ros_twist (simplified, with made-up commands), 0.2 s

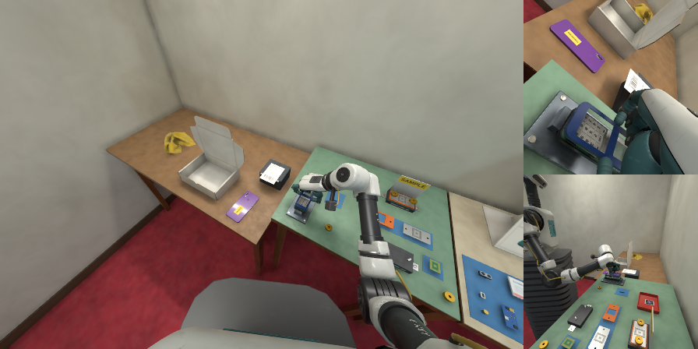R 489 -130 49, 11 -6 -99, 44 90 0, 27, tips 17 19 107, 17 76 107, 6 45 62, -10 42 56, -22 41 51. Base. Camera 80 5 629, 66 7 -75, 10 -100 0

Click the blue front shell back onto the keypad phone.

twist: {linear: {x: 0.003, y: 0.007, z: -0.002}, angular: {x: 0.00, y: 0.00, z: 0.00}}
gripper: {position: 0.011}
thumb: {thumb_x: 0.000, thumb_y: 0.000, thumb_z: 0.000}
index: {index_x: 0.000, index_y: 0.000, index_z: 0.000}
middle: {middle_x: 0.000, middle_y: 0.000, middle_z: 0.000}
ring: {ring_x: 0.000, ring_y: 0.000, ring_z: 0.000}
little: {little_x: 0.000, little_y: 0.000, little_z: 0.000}
cmd_vel: {linear: {x: 0.000, y: 0.000}, angular: {z: 0.00}}
